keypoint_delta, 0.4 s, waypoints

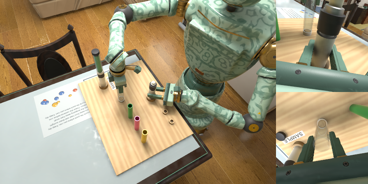R -72 720 488, 0 100 0, 26 0 -97, 33. L 82 784 505, -96 13 23, 24 1 97, 33. Base. Camera 1568, 2 84 54, 100 -2 0

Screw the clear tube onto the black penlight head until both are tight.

R510470500496500494504500506 L500499500498502493502502509 B500501500
